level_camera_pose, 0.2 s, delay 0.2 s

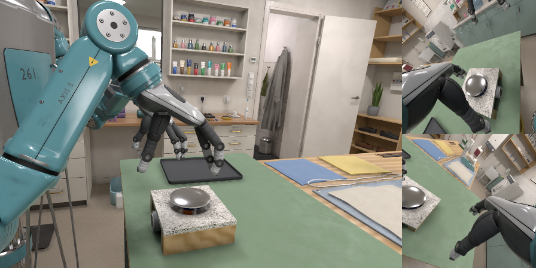R -28 156 400, 0 100 0, 98 0 18, 96, tips 15 -12 123, 21 106 124, 4 106 125. L -104 216 643, -4 100 -7, -92 -1 39, 96, tips 16 22 118, 21 -115 119, 4 -115 120. Base. Camera 413, 1 24 97, 100 -6 0
R493539350500600500598500518096t500500500i500500500m500500500 L474554411496600493408499539096t500500500i500500500m500500500 B500500500

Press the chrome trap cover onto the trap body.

done
